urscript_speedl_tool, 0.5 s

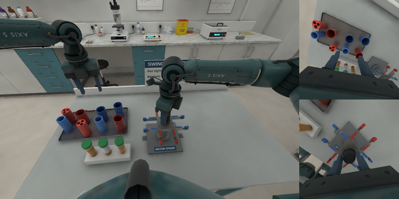R 66 361 295, 0 100 0, 48 0 88, 41. L -244 286 380, 0 100 0, 96 0 28, 57. Base. Camera 521, 0 67 74, 100 0 0

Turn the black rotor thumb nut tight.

speedl(in_tool([0.000, 0.000, 0.000, 0.00, 0.00, 1.25]), a=5) # right
rq_move(185) # right
speedl(in_tool([0.000, 0.000, 0.000, 0.00, 0.00, 0.00]), a=5) # left
rq_move(124) # left
set_base([0.000, 0.000, 0.000])
